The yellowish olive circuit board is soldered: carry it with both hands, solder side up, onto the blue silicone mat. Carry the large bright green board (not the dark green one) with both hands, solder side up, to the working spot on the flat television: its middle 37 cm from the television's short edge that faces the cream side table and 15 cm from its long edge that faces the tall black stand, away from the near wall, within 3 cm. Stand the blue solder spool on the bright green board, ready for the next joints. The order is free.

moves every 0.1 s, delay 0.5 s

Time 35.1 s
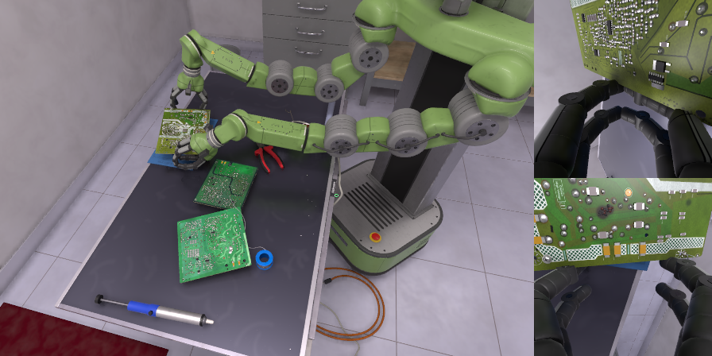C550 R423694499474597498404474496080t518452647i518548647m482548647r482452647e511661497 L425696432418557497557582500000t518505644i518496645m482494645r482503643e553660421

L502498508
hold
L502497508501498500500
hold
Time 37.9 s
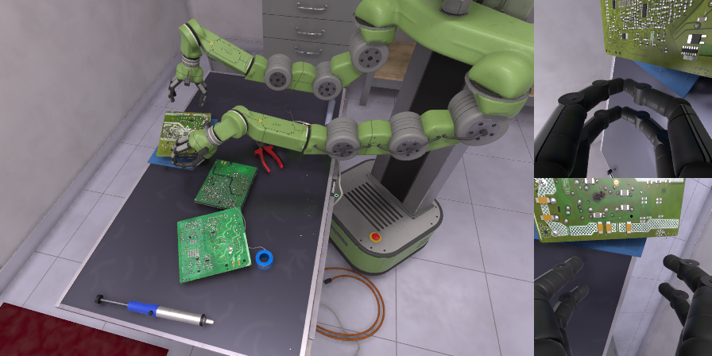C550 R422685503474596497404474495088t519448647i518553647m482552647r482448647e509655499 L425688428418557497557582502000t518506645i518495645m482493645r482505644e553660419

L502499499t500482490i500526484m500526484r500475484
Lt500490495i500516492m500516492r500485492
Lt500497499i500506498m500506498r500495498
L502499500t500502501i500498501m500498501r500503501
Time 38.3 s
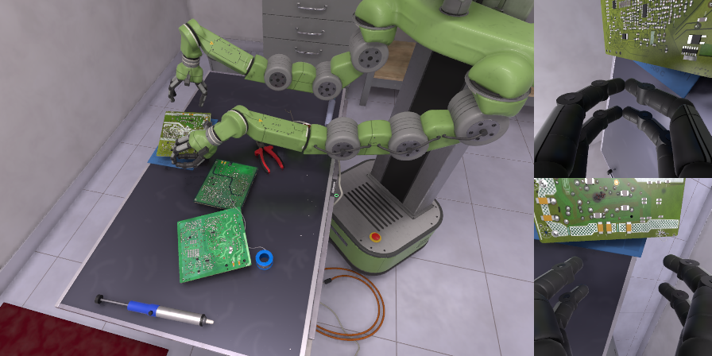C550 R423685503474596497404474495088t519448647i518553647m482552647r482448647e510655499 L426688428418557497557582502000t518508645i518495645m482493645r482506644e553660419

hold
Lt500501500
Lt500495497i500508496m500508496r500492496
Lt500483490i500523485m500524485r500477486
Lt500475484i500534474m500534474r500466475
Lt500482489i500525483m500525483r500475484
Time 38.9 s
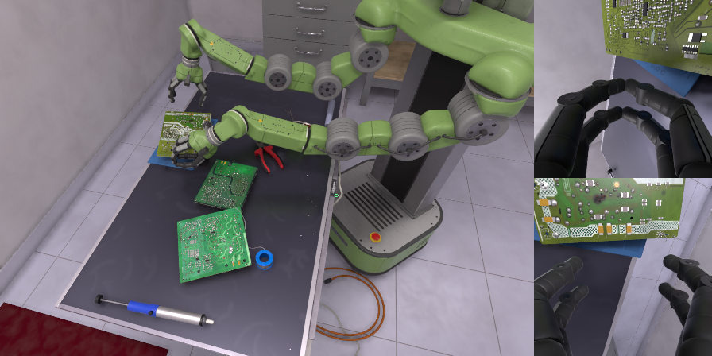C550 R423685503474596497404474495088t519448647i518553647m482552647r482448647e510655499 L426688428418557497557582502000t518508644i518496644m482494644r482506644e554661419

Lt500490494i500516491m500516491r500484491
Lt500497498i500506497m500506497r500494497
Lt500504501i500496502m500496502r500504502
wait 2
Lt500494498i500508496m500508496r500492496
Lt500482492i500524486m500524486r500476487
Lt500475485i500534474m500534475r500466475
Lt500480487i500528479m500529480r500472480
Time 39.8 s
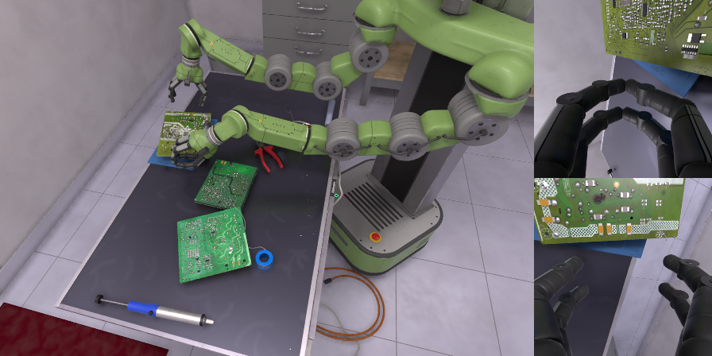C550 R423685503474596497404474495088t519448647i518553647m482552647r482448647e510655499 L426688428418557497557582502000t518509644i518495644m482493644r482507644e554661419

Lt500487492i500520487m500520488r500481488
Lt500494496i500511494m500511494r500490494
Lt500501500i500501500m500501500r500499500
Lt500505502i500496502m500496502r500505502
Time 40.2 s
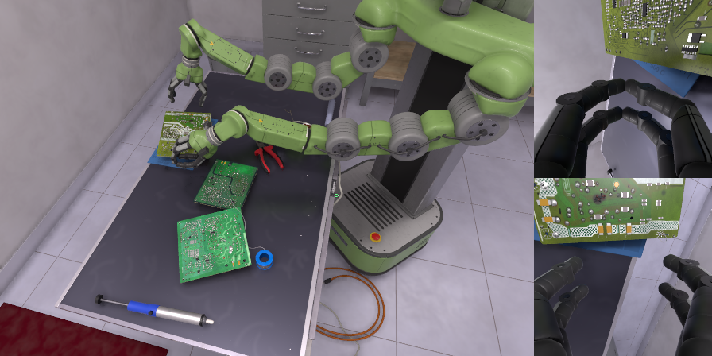C550 R423685503474596497404474495088t519448647i518553647m482552647r482448647e510655499 L426688428418557497557582502000t518507643i518496644m482495643r482505643e554661419

Li500496502
Lt500502501r500503501
Lt500488494i500515491m500515491r500484492
Lt500477487i500530479m500530480r500469480
Lt500476486i500532476m500532477r500468477
Lt500484491i500523485m500523486r500477486
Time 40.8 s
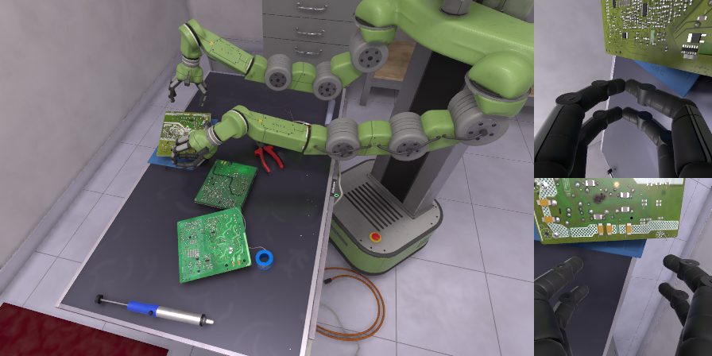C550 R423685503474596497404474495088t519448647i518553647m482552647r482448647e510655499 L426688428418557497557582502000t518510644i518494645m482492644r482508644e554661419

Lt500492496i500514493m500514493r500486493
Lt500499498i500505498m500505498r500496498
Lt500505501i500496502m500496502r500505502
Li500496502m500496502
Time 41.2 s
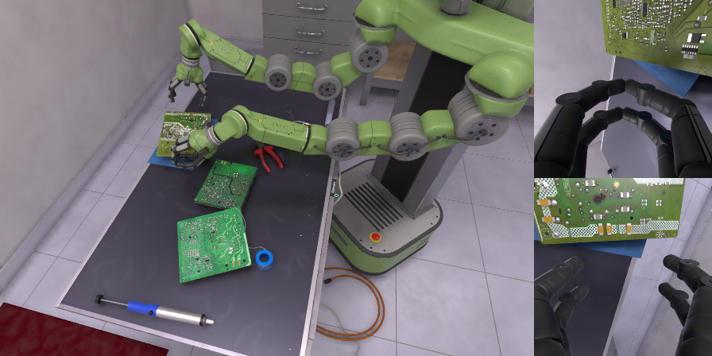C550 R423685503474596497404474495088t519448647i518553647m482552647r482448647e510656499 L426688428418557497557582502000t518506643i518497643m482495642r482505642e554661419

Li500496502
Lt500495499i500506498m500506498r500494498
Lt500483493i500523487m500523487r500477488
Lt500474486i500535475m500535476r500465476
Lt500479488i500529479m500529480r500471480
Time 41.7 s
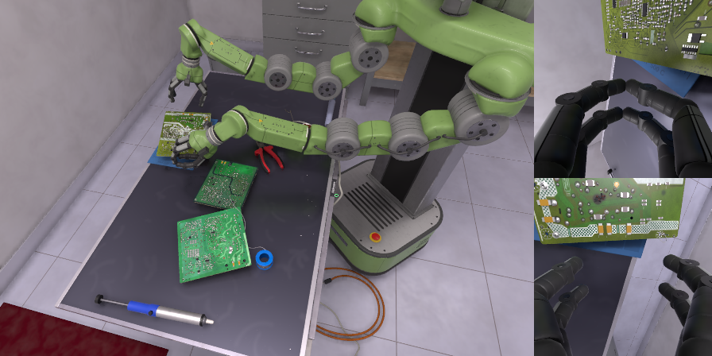C550 R423685503474596497404474495088t519448647i518553647m482552647r482448647e510656499 L426688428418557497557582502001t518511643i518494644m482492644r482508644e554661419

Lt500487493i500521487m500520488r500480488
Lt500494496i500512493m500511494r500489494
Lt500501500i500502500m500501500r500499500
Lt500504501i500496502m500496502r500504502
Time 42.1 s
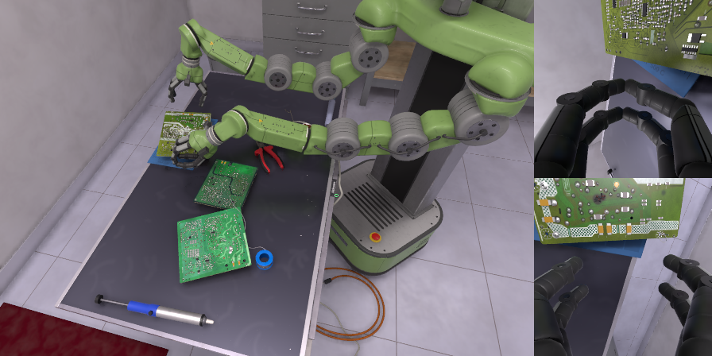C550 R423685503474596497404474495088t519448647i518553647m482552647r482448647e510655499 L426688428418557497557582502000t518506643i518496643m482495643r482505643e554661419

Lt500504501
hold
Lt500496499i500505498m500505498r500495498
Lt500484493i500522487m500521488r500479488
R502497498500499500500t500504500i500496500m500497500r500503500 L503497498t500474485i500534475m500534476r500466476
R506493491501497501500t500509500i500490500m500491500r500509500 L507490491t500479488i500529480m500529481r500471481
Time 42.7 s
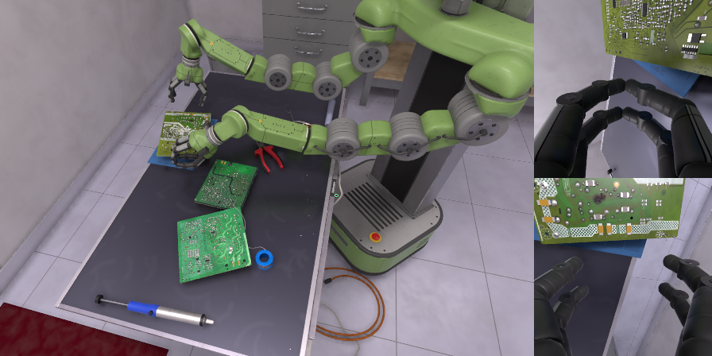C550 R423685503474596497404474495088t519448647i518553647m482552647r482448647e510656499 L426688428418557497557582502000t518510644i518494645m482492644r482508644e554661419

R511488482503495502500t500502500i500497500m500497500r500503500 L511484482500499499500t500487493i500520488m500520489r500481489
R517487471505493504500t500510500i500485500m500485499r500515499 L515481472500499498500t500494497i500511494m500510495r500490495
R522489462506490504500t500498500i500497500m500498500r500502500 L518483465500499498500t500501500i500501500m500501500r500500501
R526493455507488504500t500501500i500496500m500497500r500503500 L520489460500499498500t500504501i500497502m500497502r500504502
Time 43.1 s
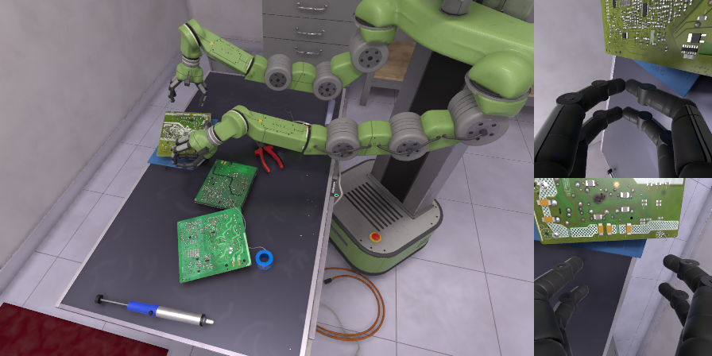C550 R423685503474596497404474495088t519448647i518553647m482552647r482448647e510655499 L426688428418557497557582502000t518507643i518497644m482495643r482505643e554661419

R527495452507487505500t500501500m500501500r500499500 L522493458500498498500i500497501m500497501
R528497450507487505500t500510499i500487498m500486498r500514498e527511475 L522495457500498497500t500501500i500499500m500500499r500501500e506508489
R529498450508487505500t500501500i500500499m500499500r500501500 L522495457500498497500t500488494i500517490m500517490r500483490e508511480
R529498450508487505500t500501500i500502500 L522496456500499497500t500477487i500531478m500531479r500469479e508510479
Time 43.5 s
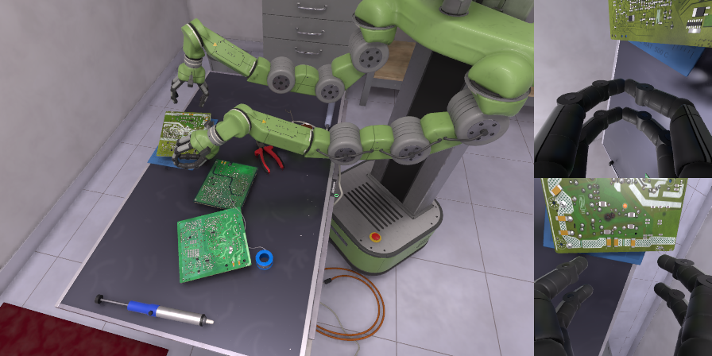C550 R427681494470595499406470486068t519457647i518542647m482541647r482459647e515659492 L430682419419558496558581502000t518507643i518496644m482494643r482505643e556665414

R528499450508487505500t500498501m500507501r500493501 L523499456500499497500t500476485i500532476m500532477r500468476e509510479
R527498450507487505500i500503501 L522496457500498498500t500484491i500523485m500523486r500476485e508505480
R528499450507487504500 L522498458500498497500t500491495i500514492m500513493r500485492e508505480
R529499451507487505500 L522499458500498497500t500498499i500505498m500504499r500495498e507503480
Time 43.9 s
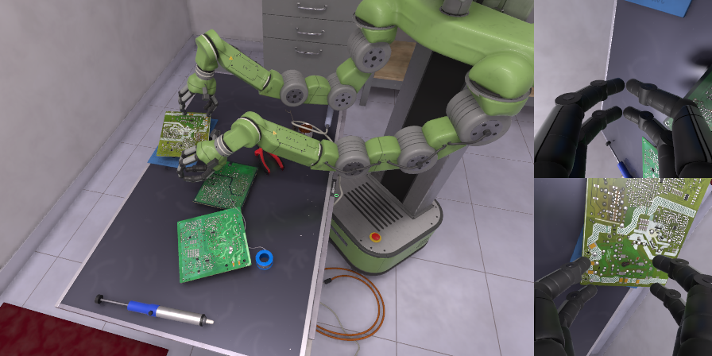C550 R438679474463593503412466466058t519461646i518535646m482535646r482465646e526664482 L438680402421561494561579504000t518510644i518494645m482493644r482508644e560670406

R528500451508487505500 L522498457t500504501i500496502m500495502r500504502e508502480
R528500450508486505500 L522499457500499498500t500504501i500496502
R528499450507486505500 L522499458500498497500t500503501
R528500451507487505500 L522500458500498497500t500493498i500509496m500509496r500491496
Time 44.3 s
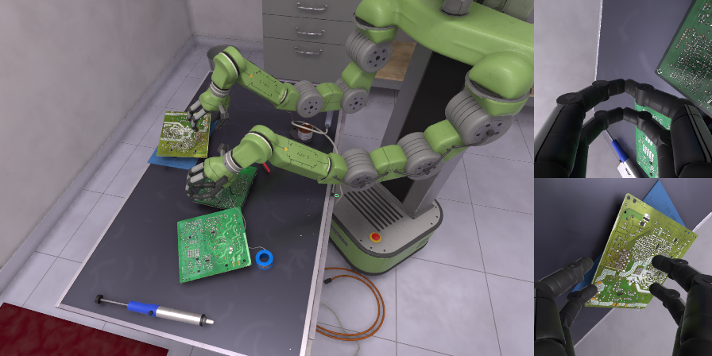C550 R448679454455589505423464447065t519459647i518540647m482541647r482459647e535668473 L447679384423563493563577505000t518507643i518497643m482496642r482505642e564674397

R528500452507487505500 L522499458500498497500t500481491i500525485m500525486r500475485
R528500451507487506500 L522499458t500474485i500535474m500534476r500466475
R528500451507487506500 L522499458500499497500t500480488i500528480m500527481r500473481
R528500451507486505500e515498481 L522499458500498497500t500487493i500520488m500518489r500481489e503497487
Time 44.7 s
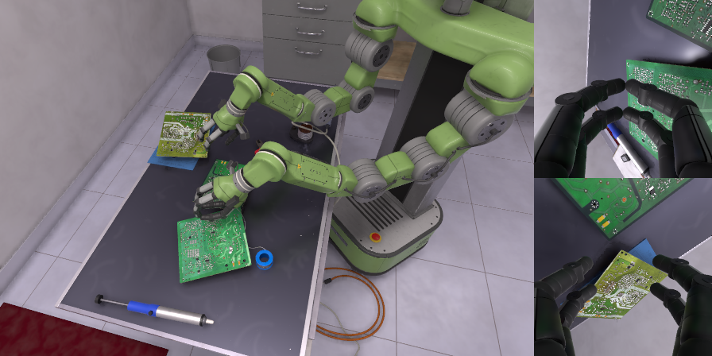C550 R459679433448585506438466429066t519459647i518541647m482541647r482459647e544671465 L456679366425566491566575506001t518511644i518493645m482492644r482509644e568675389

R528500452507486505500e515496481 L521498458t500495497i500510495m500509496r500491496
R528501452507487506500e514497480 L522500458500499498500t500502500i500501500m500499501r500500501
R527502452507487506500 L522500458500499497500t500504501i500496502m500495502r500504502
R528502451507486505500 L522499458500498497500t500503501r500504501
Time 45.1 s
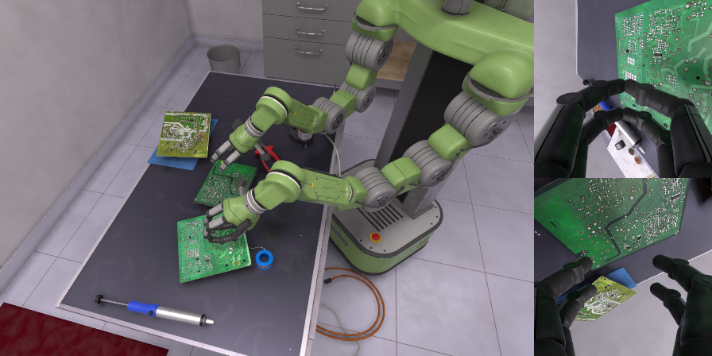C550 R469679415441581504452470417066t519459647i518541647m482541647r482459647e549672458 L463679351428568490568573507000t518506643i518497643m482495642r482505642e571675383

R528502452507486505500 L522500458500498497500t500501500i500499500m500499500r500501500
R527502453506486506500 L522499458500498498500t500488494i500517490m500517491r500483491
R527503453506486506500 L522500458500498498500t500477487i500531478m500531479r500469479
R527505452507486505500 L522500458499498497500t500476486i500531476m500531477r500468477
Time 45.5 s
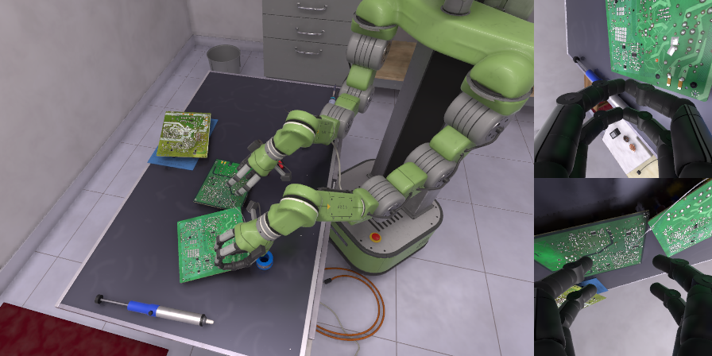C550 R481679392434575501473478406066t519459647i518541647m482541647r482459647e556671448 L473679331431571488570570509000t518509643i518496644m482494643r482507644e574672372

R526507454506487505500 L522502459t500484491i500523485m500522486r500477486
R523511460505488505500 L520503463500499498500t500491495i500514492m500513493r500486493
R519513468504490504500 L517504468500499498500t500498499i500505498m500504499r500496498
R514513476503492503500 L513502476t500505502i500496503m500495503r500505503
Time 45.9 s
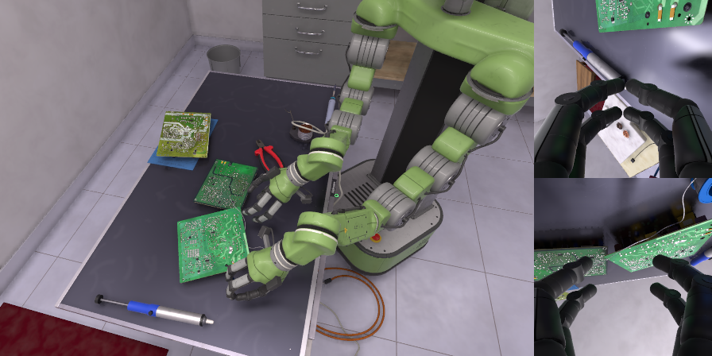C550 R491680371429570495493487401066t519459647i518541647m482541647r482459647e562669438 L482679313433573487573568511000t518508643i518497643m482495642r482506643e577668363

R509510484502495502500 L510502483499499499500i500496502r500505502
R505505493501497501500 Lt500503501
R501501499 Lt500493497i500509496m500509496r500491496
L500499502t500481490i500525484m500525485r500474485
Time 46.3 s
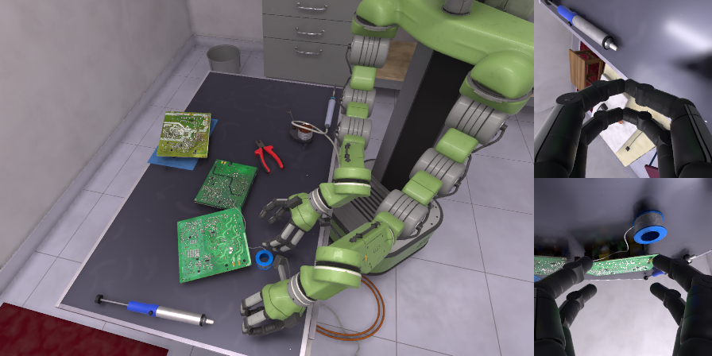C550 R501684353425566490511497401066t519459647i518541647m482541647r482459647e566667430 L490681296436576486575565512000t518507643i518496643m482495642r482505642e580663355

Lt500474484i500535474m500535475r500465475
R500499501 Lt500480488i500528480m500527481r500472481
Lt500487493i500519488m500519489r500481489
L499499502t500494497i500510495m500509495r500490495
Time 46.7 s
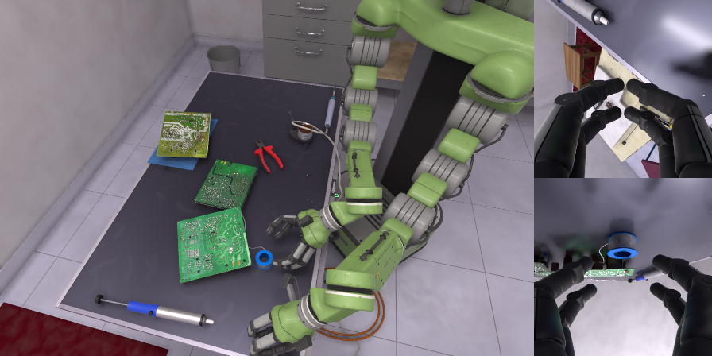C550 R505687346424564487517501401066t519459647i518541647m482541647r482459647e568666428 L493682290437576485575564512002t518511644i518493645m482491644r482510644e581662353

Lt500501501i500500501m500500501r500500501
Lt500504501i500496502m500496502r500504502
Lt500504501m500496502
Lt500501500i500499500m500499500r500501500
Lt500488494i500517490m500517491r500483491
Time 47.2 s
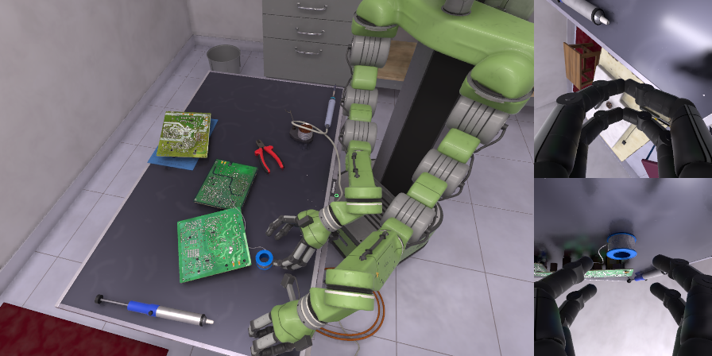C550 R505688346424564487517500402066t519459647i518541647m482541647r482459647e567667428 L493682290437576485575564512000t518507643i518496643m482495642r482505642e581662353

Lt500477487i500531478m500531479r500469479
Lt500477486i500531477m500531478r500469478
Lt500485491i500522486m500522486r500478486
Lt500492496i500513493m500513493r500487493
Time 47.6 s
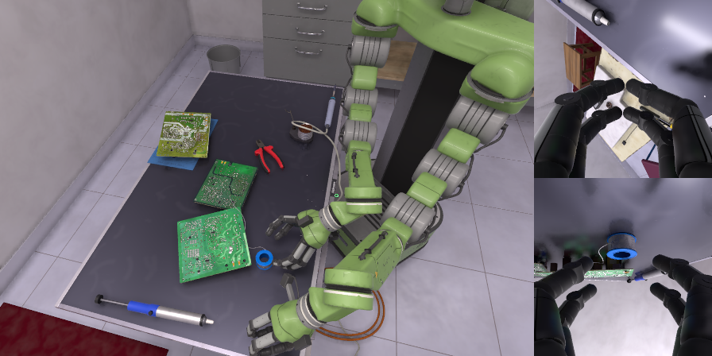C550 R505688346424564487517500402066t519459647i518541647m482541647r482459647e567667428 L493682290437576485575564512002t518511644i518493645m482491644r482509644e581662353

Lt500499500i500504499m500503499r500497499
Lt500505502i500496503m500495503r500505503
Li500496502m500496502r500504502
hold
Lt500491496i500512494m500513494r500488494
Lt500479489i500528482m500528483r500472483
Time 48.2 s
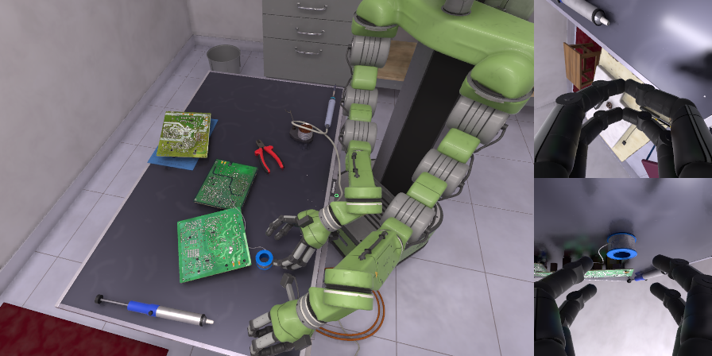C550 R505688346424564487517500402066t519459647i518541647m482541647r482459647e567667428 L493682290437576485575564512000t518507643i518496643m482494643r482506643e581662353

Lt500475484i500533474m500533475r500466475
Lt500482490i500525483m500525483r500474483
Lt500489494i500516490m500516490r500483490
Lt500496498i500507497m500507497r500493497
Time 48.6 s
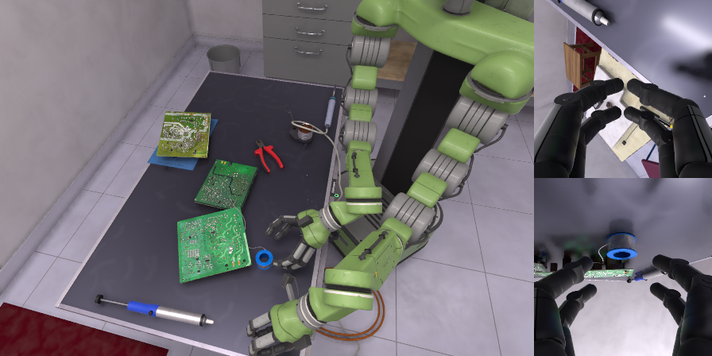C550 R505688346424564487517500402066t519459647i518541647m482541647r482459647e567667428 L493682290437576485575564512000t518509644i518495644m482493644r482507644e581662353

Lt500503501i500497502m500497501r500503501
Lt500505501i500495502m500496502r500505502
Lm500496502
Lt500496499i500505498m500505498r500495498
Lt500483493i500523487m500522488r500477488
Lt500474486i500535475m500535476r500465476
Lt500479488i500529479m500530480r500471480
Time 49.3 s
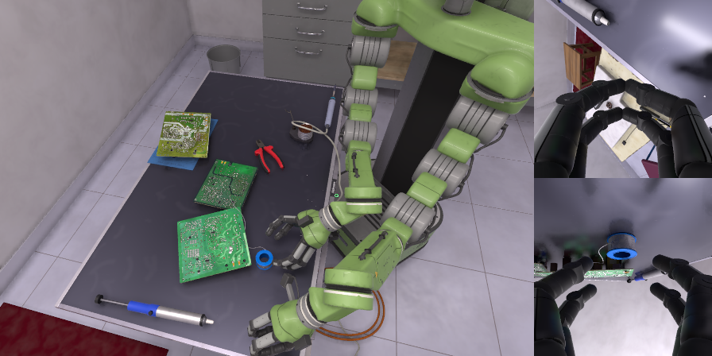C550 R505688346424564487517500402066t519459647i518541647m482541647r482459647e567667428 L493682290437576485575564512000t518509643i518495644m482493643r482507643e581662353

Lt500486492i500521486m500521487r500480487
Lt500493496i500512493m500512494r500489494
Lt500500499i500502499m500502499r500498499
Lt500505501i500496502m500496502r500504502
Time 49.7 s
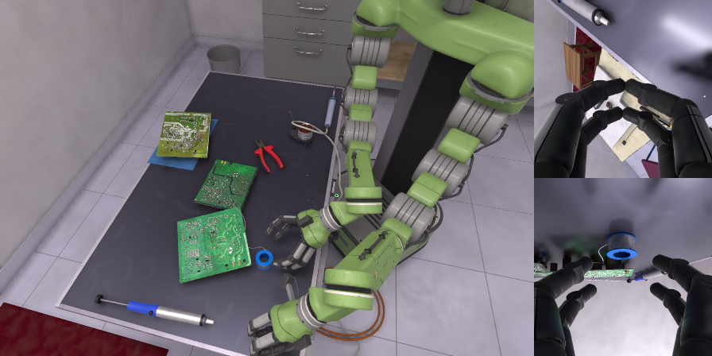C550 R505688346424564487517500402066t519459647i518541647m482541647r482459647e567667428 L493682290437576485575564512000t518507643i518496643m482495643r482505643e581662353

Lm500496502
Lm500497501
Lt500490496i500514493m500514493r500486493
Lt500478489i500529481m500529482r500471482
Lt500475485i500533474m500533475r500467475
Lt500483490i500525483m500525484r500475484
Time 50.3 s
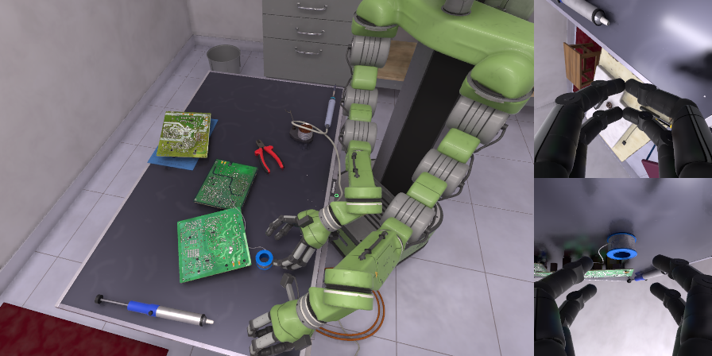C550 R505688346424564487517500402066t519459647i518541647m482541647r482459647e567667428 L493682290437576485575564512000t518510643i518494644m482493644r482508644e581662353

Lt500490494i500516490m500516491r500484491
Lt500497498i500507497m500506497r500494497
Lt500504502i500497502m500496502r500504502
Lt500504502i500496502m500495502r500505502
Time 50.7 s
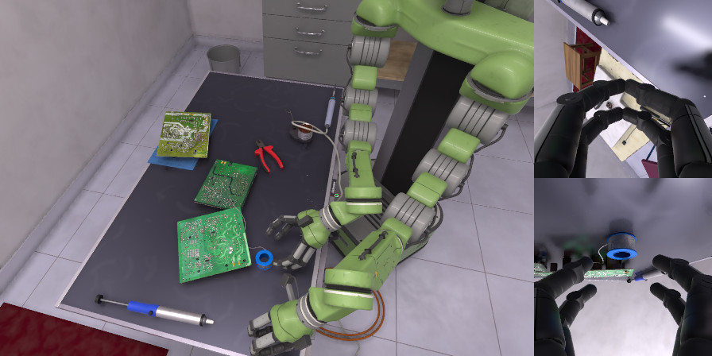C550 R505688346424564487517500402066t519459647i518541647m482541647r482459647e567667428 L493682290437576485575564512000t518507643i518496643m482495643r482505643e581662353

Lt500503501
Lt500498499i500503499m500503499r500497499
Lt500485493i500520489m500520490r500480490
Lt500475486i500533477m500533478r500467478
Lt500478487i500530478
Lt500486492i500521486m500521487r500479487
Lt500493496i500512493m500512494r500488494
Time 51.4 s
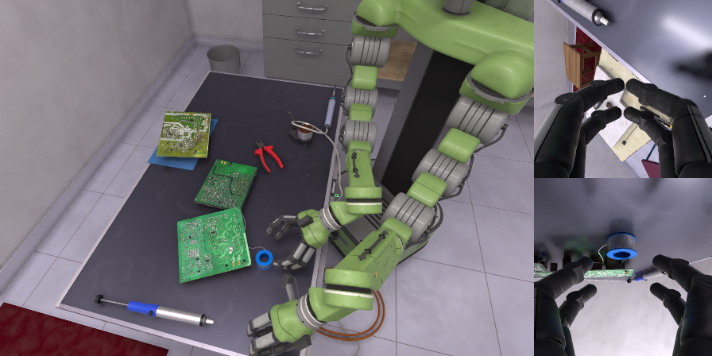C550 R505688346424564487517500402066t519459647i518541647m482541647r482459647e567667428 L493682290437576485575564512002t518511644i518493645m482491644r482510644e581662353

Lt500500499i500503499m500502500r500498500
Lt500504501i500497502m500496502r500504502
Lt500504501
Li500497501
Lt500490496i500514492m500514493r500486493
Lt500478488i500529480m500529481r500471481
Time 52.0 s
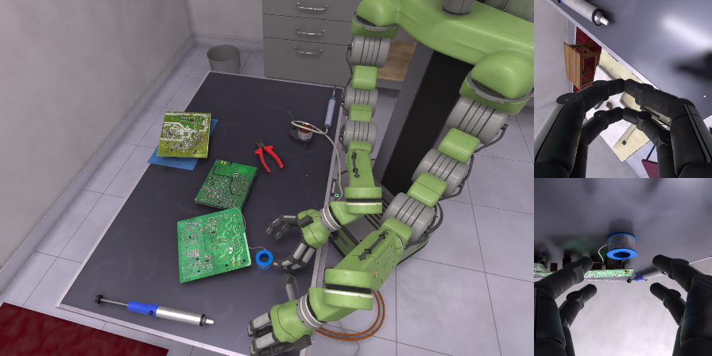C550 R505688346424564487517500402066t519459647i518541647m482541647r482459647e567667428 L493682290437576485575564512000t518507643i518496644m482494643r482506643e581662353

Lt500475485i500533475m500533476r500467476
Lt500483490i500525483m500525484r500475484
Lt500490494i500516490m500516491r500484491
Lt500497498i500507497m500506497r500493497
Lt500504502i500497502m500496502r500503502
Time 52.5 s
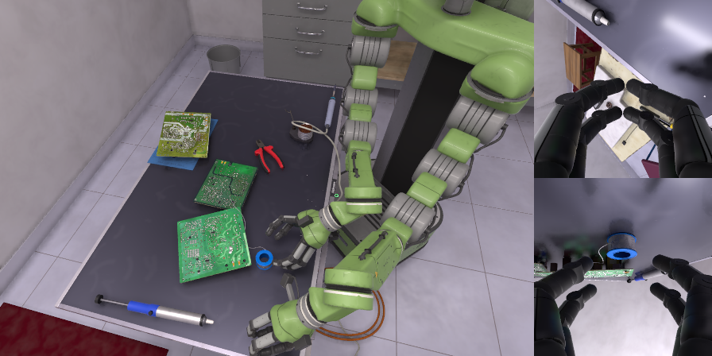C550 R505688346424564487517500402066t519459647i518541647m482541647r482459647e567667428 L493682290437576485575564512000t518508643i518497643m482494643r482506643e581662353

Lt500504501i500496502m500496502r500504502
Lt500503501
Lt500495498i500507497m500508497r500493497
Lt500482491i500523485m500524486r500477486
R496503501 Lt500473485i500535474m500535475r500465475
R491507499 Lt500480489i500527481m500527482r500473482
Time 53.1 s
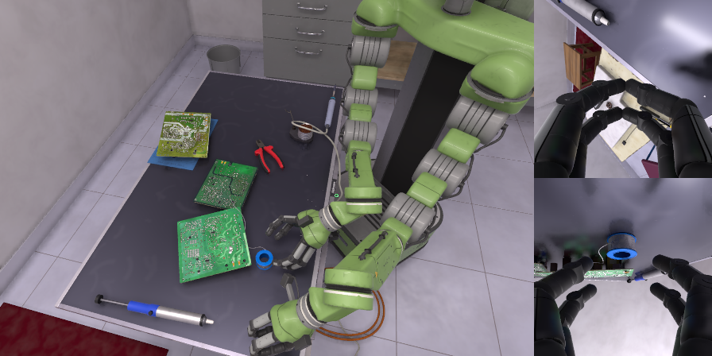C550 R505688346424564487517500402066t519459647i518541647m482541647r482459647e567667428 L493682290437576485575564512000t518510644i518494645m482492644r482508644e581662353

R485512498 Lt500488493i500518489m500518489r500482489
R482515498 Lt500495497i500509496m500509496r500491496
R483515498 Lt500502501i500499501m500499501r500501501
R486511499 Lt500504501i500496502m500496502r500504502
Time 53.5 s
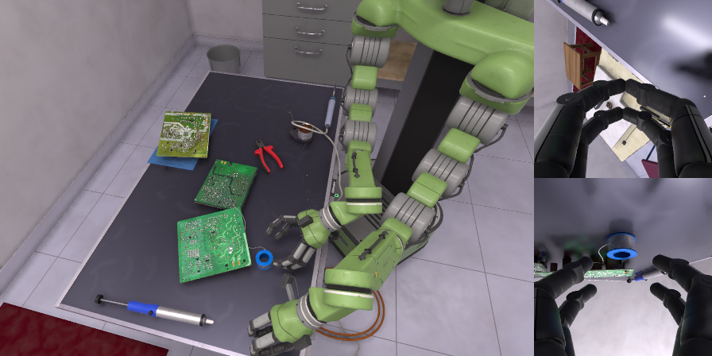C550 R504688346424564487517500402066t519459647i518541647m482541647r482459647e567667428 L493682290437576485575564512000t518507643i518497643m482495643r482505642e581662353

R491507499
R495504500 Lt500500499i500501499m500501499r500499499
R497501500 Lt500486493i500519489m500518489r500481489
Lt500476487i500532477m500532478r500468478
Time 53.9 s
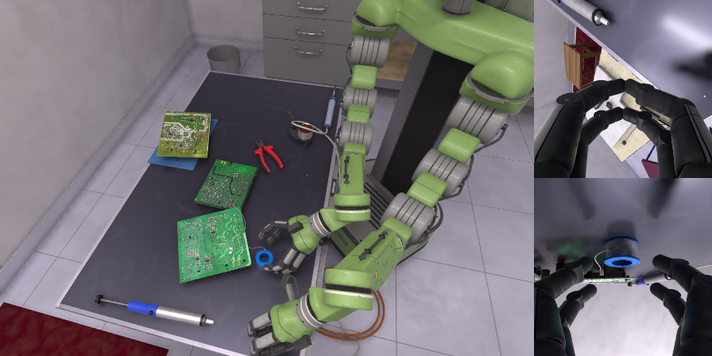C550 R497694345424564487517501401066t519459647i518541647m482541647r482459647e564668427 L493682290437576485576564512000t518508643i518496644m482494643r482506643e581662353

Lt500477486i500530477m500531478r500469478
Lt500485492i500522486m500522487r500478487
Lt500492496i500514493m500513494r500487494
Lt500499500i500504499m500503499r500497499
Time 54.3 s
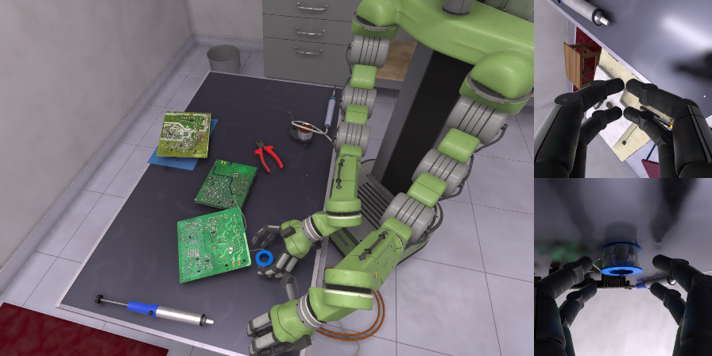C550 R494696345424564487517500402066t519459647i518541647m482541647r482459647e562668426 L493682290437576485575564512000t518508643i518496643m482494643r482506643e581662353

R500499502 Lt500505501i500496502m500495502r500505502
R500499503 Li500496502
hold
R500499502 Lt500492497i500511495m500511495r500489495
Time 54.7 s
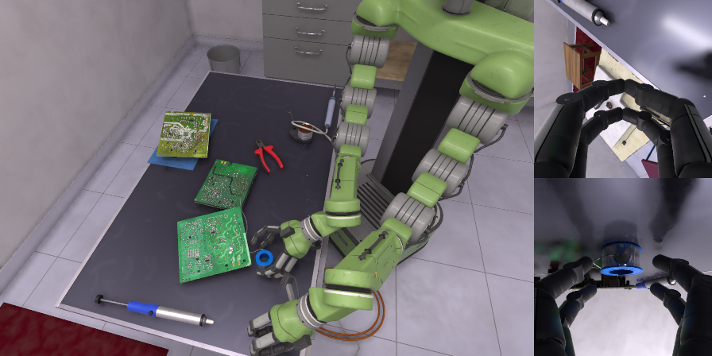C550 R494696345424564487517500402066t519459647i518541647m482541647r482459647e562668426 L493682290437576485575564512000t518506643i518496643m482495642r482505642e581662353

Lt500480490i500527483m500527484r500473484
Lt500475485i500534474m500535476r500465476
Lt500482490i500526482m500526483r500474483
Lt500490494i500517489m500517490r500483490
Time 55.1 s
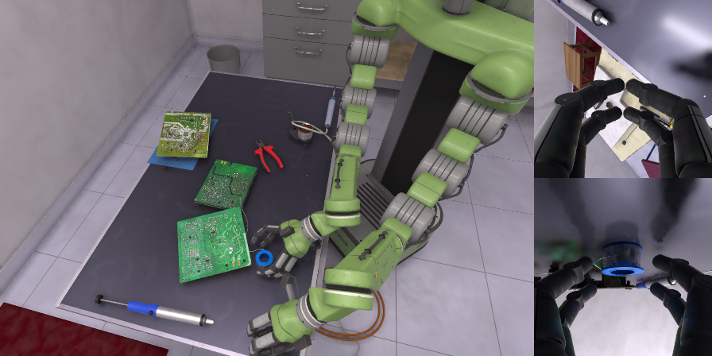C550 R494696345424564487517500402066t519459647i518541647m482541647r482459647e562668427 L493682290437576485575564512002t518511644i518493645m482491644r482509644e581662353

Rt500503500i500497500m500497500r500503500 Lt500497498i500508496m500508497r500492497
Rt500508500i500492500m500492500r500508500 Lt500504501i500498501m500498501r500502501
Rt500512500i500488500m500488500r500512500 Lt500505502i500496502m500496502r500504502
Rt500513500i500488500m500488500r500512500
R500499501t500503499i500496499m500496499r500504499 Lt500496499i500505498m500505498r500496498
Rt500508497i500489497m500489497r500511497 Lt500483492i500522487m500521488r500479488
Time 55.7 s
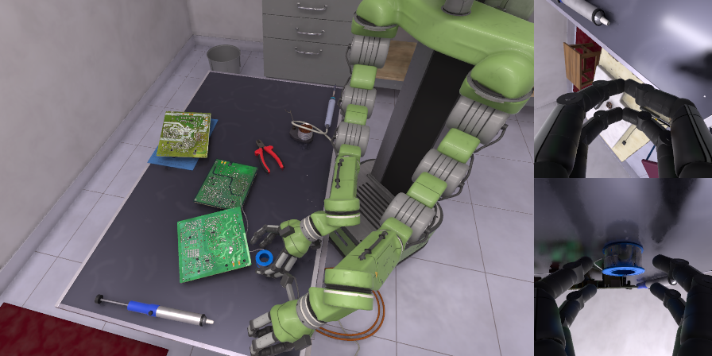C550 R494697345424564487517500402065t519460647i518540647m482541647r482459647e562668427 L493682290437576485575564512000t518507642i518496643m482495643r482505643e581662353

Rt500514496i500480495m500482495r500518495 Lt500474485i500534475m500534476r500466476
Rt500517495i500477493m500479494r500521494 Lt500478488i500529479m500529480r500471480
Ri500478494m500486496r500514496 Lt500486492i500521487m500520488r500480488
R501495501t500517495i500477493 Lt500493496i500512493m500511494r500489494
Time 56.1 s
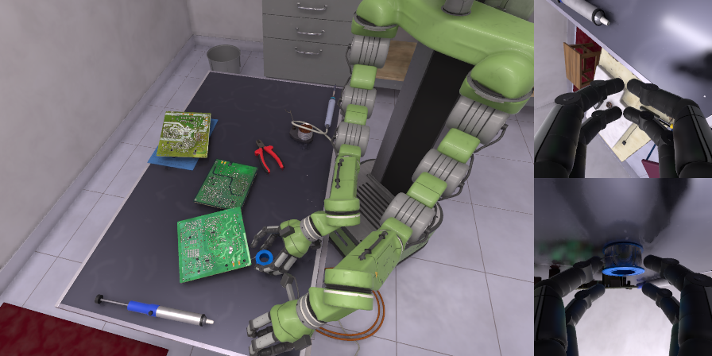C550 R494697345424564487517500402043t519471647i518530647m482529647r482471647e562668427 L493682290437576485575564512001t518511644i518494645m482492644r482508644e581662353

R501490501t500515496i500480495m500501501r500499501 Lt500500499i500502499m500502499r500499499
R500482501t500513497i500483496m500505502r500495502 Lt500504501i500496502m500495502r500505502
R500478501t500510498i500486497m500508503r500492503 Lt500504501
R500474501t500508498i500489498m500509503r500491503
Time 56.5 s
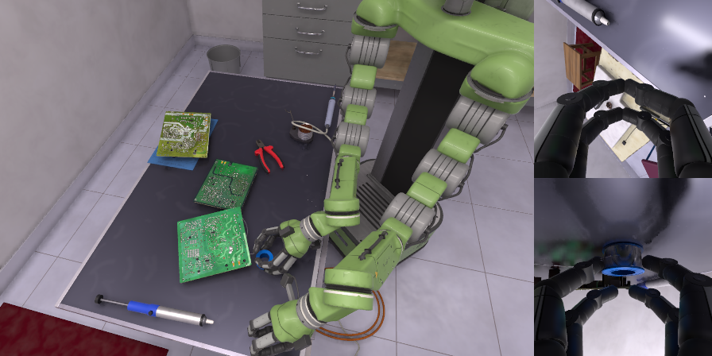C550 R494697345424564487517500402040t519473646i518529646m482509641r482491641e562668427 L493682290437576485575564512000t518506643i518497643m482495642r482505642e581662353

R501476502t500507499i500490499m500508503r500492503 Lt500490495i500514492m500514493r500486493
R501484502i500491499m500506502r500494502 Lt500478489i500529481m500530482r500471482
Rt500508498i500489498m500502500r500498500 Lt500475485i500533475m500533476r500467476
Ri500490498 Lt500483490i500525483m500524484r500475484
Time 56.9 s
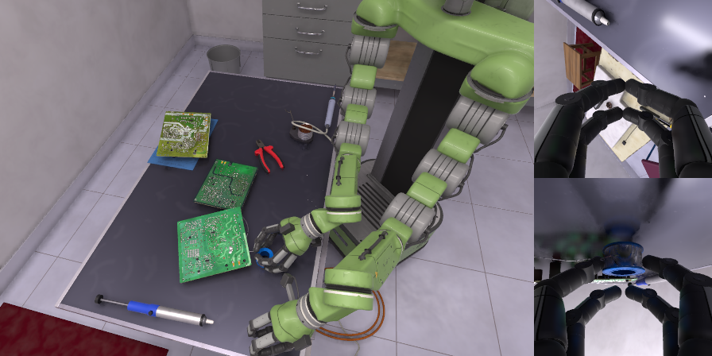C550 R494691345424564487518500402040t519473647i518529646m482512643r482488643e562666426 L493682290437576485575564512000t518510644i518494645m482492644r482509644e581662353

R500499501t500506498i500491498m500501500r500499500 Lt500490495i500516491m500515492r500484492
Rt500507499i500490498m500501501r500499501 Lt500497498i500507497m500506497r500494497
Rt500509498i500488497m500498500r500502500 Lt500504501i500497502m500496502r500503502
Rt500510498i500485497m500495499r500505499 Lt500505501i500496502m500495502r500505502
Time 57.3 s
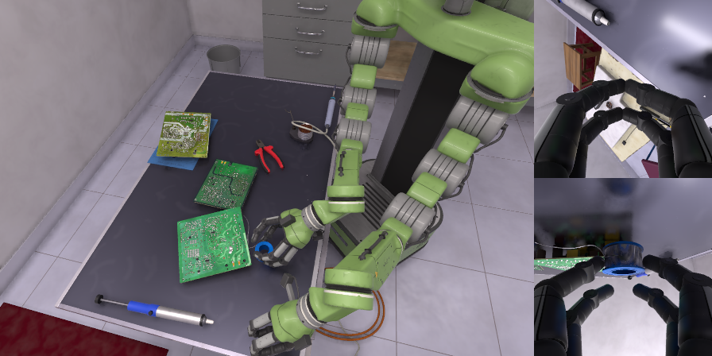C550 R494685345424564487518500402041t519473647i518530647m482520645r482480645e562663426 L493682290437576485575564512000t518506642i518497643m482495642r482505642e581662353

Ri500487497m500497499r500503499 Lr500504502
Rt500508498i500489498m500501500r500499500 Lt500496499i500506498m500506498r500494498
Rt500507498i500490498m500503501r500497501 Lt500483493i500522487m500523488r500477488
Rt500506498i500491498m500504501r500496501 Lt500474486i500534475m500535476r500465476
Rt500505499i500492499m500504501r500496501 Lt500479487i500529478m500530479r500471479
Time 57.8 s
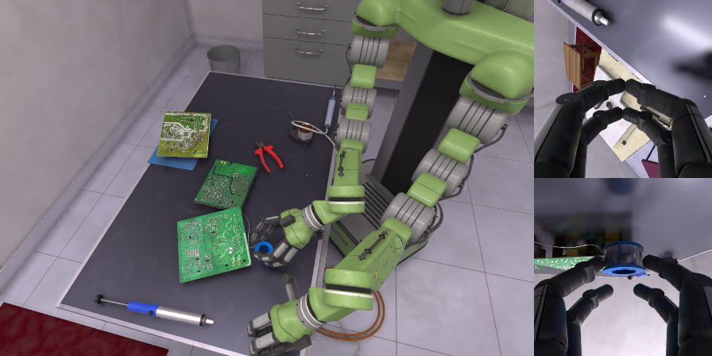C550 R494685345424564487517500402041t519473647i518530647m482519645r482481645e562663426 L493682290437576485575564512000t518509643i518495644m482493643r482507643e581662353

Ri500493499 Lt500486492i500521486m500521487r500479487
Rt500507499i500491498m500501500r500499500 Lt500493496i500512493m500512494r500489494
Rt500508498i500489497m500498499r500502499 Lt500501500i500503499m500502499r500498499
Lt500505502i500497502m500496502r500504502
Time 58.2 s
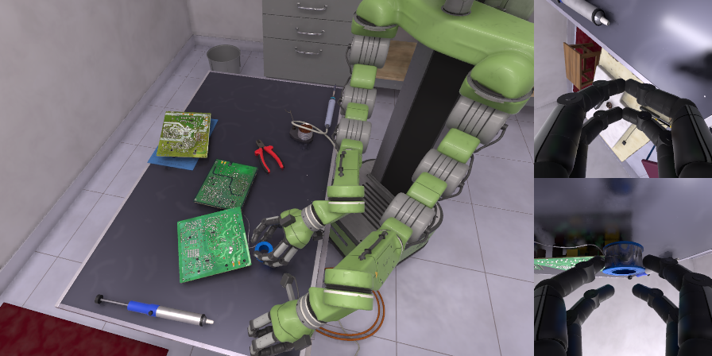C550 R494685345424564487517500402041t519473647i518530647m482519645r482481645e562663426 L493682290437576485575564512000t518506643i518496643m482495643r482505643e581662353

Rt500507498i500490498m500499500r500501500 Li500497502
Lr500503501
Lt500493497i500509495m500510495r500491495
Lt500481490i500525484m500525485r500475485
Lt500474484i500534474m500534475r500466475
